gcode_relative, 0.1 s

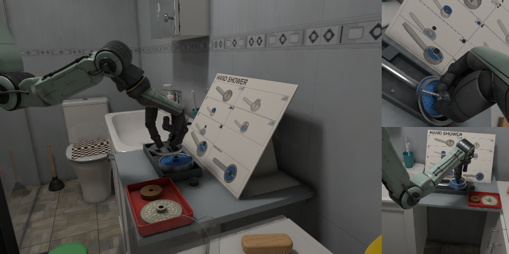R 638 4 101, -1 0 -100, 85 52 -1, 15, tips 19 39 148, 31 72 150, 8 74 150, -14 52 68. Base. Camera 826 -662 342, -16 95 -28, 99 16 -2

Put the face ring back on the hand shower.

G91 G1 X5.5 Y3.3 Z-0.7 A0.0 B0.0 C0.0 S0.6
